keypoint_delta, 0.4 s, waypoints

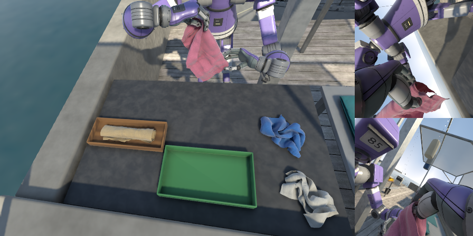R 48 406 647, 59 78 20, 79 -61 8, 0, tips 14 47 122, 21 54 125, 4 53 124, -13 50 122. L 157 626 669, -98 13 -15, 18 17 -97, 30, tips 15 -23 124, 21 -68 125, 4 -69 125, -13 -68 122. Base. Camera 1647, -9 85 52, 99 11 0

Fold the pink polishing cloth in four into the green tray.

R500500500t505520489i499486494m500494497r500500500 L500500500497498514502502487t500493500i500508500m500508500r500510500 B500500500
